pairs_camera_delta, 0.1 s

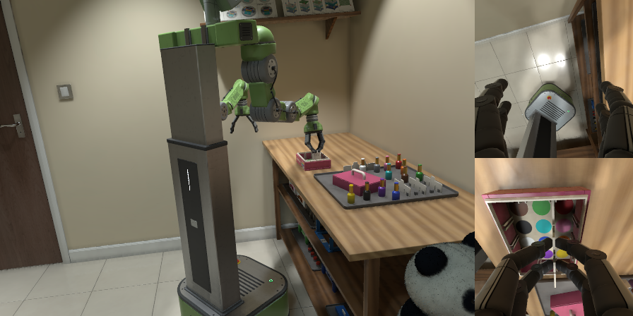R 404 -40 1871, 11 99 -1, 99 -11 6, 0, tips 19 -8 147, 18 9 147, -18 9 147, -18 -8 147. L 40 -165 2155, 8 96 27, 98 -3 -18, 126, tips 18 74 147, 18 -74 147, -18 -74 147, -18 74 147. Base. Camera 581, -8 -96 -27

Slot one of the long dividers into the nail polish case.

R: position x=+0 y=+0 z=+0 grip=-1 thumb thumb_x=+0 thumb_y=+8 thumb_z=-4 index index_x=+0 index_y=-11 index_z=-5 middle middle_x=+0 middle_y=-10 middle_z=-5 ring ring_x=+0 ring_y=+10 ring_z=-5 | L: position x=+0 y=+0 z=+0 rotation rx=+0.1 ry=+0.0 rz=+0.1 | base forward=+0 left=+0 turn_left=+0.0
